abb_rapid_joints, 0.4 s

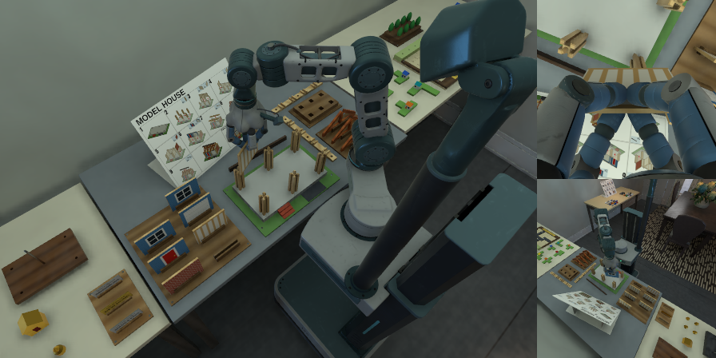R joints 42 -91 8 92 -1 80 -19, 424 160 1061, 0 0 -100, 37 93 0, 8, tips 0 -12 157, 13 0 156, 0 15 157, -15 0 157. Torso joints 572. Base. Camera -113 533 1819, 43 -36 -82, -64 -76 0
MoveAbsJ [42.3,-90.5,8.5,91.7,-0.6,79.6,-19.5], vmax, fine, tool0;
g_MoveTo 8.0;
Set_thumb [0.0,-12.1,157.5];
Set_index [12.7,0.0,156.4];
Set_middle [0.0,15.0,157.0];
Set_ring [-15.1,0.0,157.1];
Set_torso [572.2];
Set_base [0.0,0.0,0.0];

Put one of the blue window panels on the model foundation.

MoveAbsJ [45.0,-87.9,8.6,94.1,-0.4,77.1,-3.4], vmax, fine, tool0;
g_MoveTo 0.0;
Set_thumb [0.0,0.8,150.8];
Set_index [-2.7,0.0,147.4];
Set_middle [-2.0,-3.0,147.0];
Set_ring [3.4,0.0,146.7];
